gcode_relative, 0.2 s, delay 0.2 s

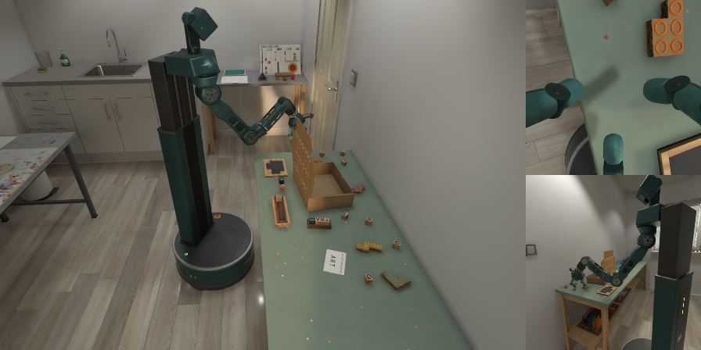R 459 349 90, 38 -18 -91, -23 -97 10, 56, tips 0 -36 152, 31 18 152, -31 18 152. Base. Camera 886 -1236 929, -33 77 -55, 92 39 -1

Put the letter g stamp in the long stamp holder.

G91 G1 X43.3 Y9.5 Z-0.3 A-2.5 B-0.5 C0.0 S56.2
